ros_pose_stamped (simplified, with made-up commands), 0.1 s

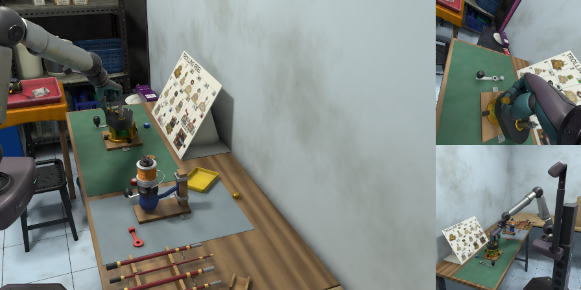R 324 438 129, 1 1 -100, 27 96 1, 6, tips 15 32 124, 15 62 127, 6 44 69, -10 41 63, -21 41 57. Base. Camera 639 -1053 794, 5 88 -48, 100 -5 3
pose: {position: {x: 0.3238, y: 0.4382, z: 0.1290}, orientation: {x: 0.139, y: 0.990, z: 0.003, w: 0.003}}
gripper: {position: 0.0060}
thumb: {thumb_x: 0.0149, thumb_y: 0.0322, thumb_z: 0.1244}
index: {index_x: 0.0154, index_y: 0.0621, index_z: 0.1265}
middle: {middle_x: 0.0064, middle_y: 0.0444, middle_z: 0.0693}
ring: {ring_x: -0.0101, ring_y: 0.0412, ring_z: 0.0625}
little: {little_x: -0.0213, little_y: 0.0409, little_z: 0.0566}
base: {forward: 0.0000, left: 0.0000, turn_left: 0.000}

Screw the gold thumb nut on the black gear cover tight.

pose: {position: {x: 0.3239, y: 0.4381, z: 0.1289}, orientation: {x: 0.139, y: 0.990, z: 0.003, w: 0.003}}
gripper: {position: 0.0067}
thumb: {thumb_x: 0.0167, thumb_y: 0.0287, thumb_z: 0.1244}
index: {index_x: 0.0150, index_y: 0.0645, index_z: 0.1265}
middle: {middle_x: 0.0064, middle_y: 0.0443, middle_z: 0.0685}
ring: {ring_x: -0.0101, ring_y: 0.0412, ring_z: 0.0622}
little: {little_x: -0.0212, little_y: 0.0409, little_z: 0.0562}
